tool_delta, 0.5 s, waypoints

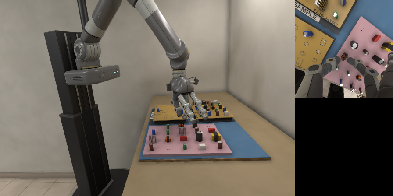R 133 292 745, 1 100 -3, 38 -3 -92, 20, tips 0 -22 176, 30 124 157, 0 21 178, -30 124 157. Base. Camera 381, -3 26 97, 100 10 0

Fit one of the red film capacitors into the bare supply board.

R431609511503499557501t500500500i500500500m500499500r500500500 B500500500
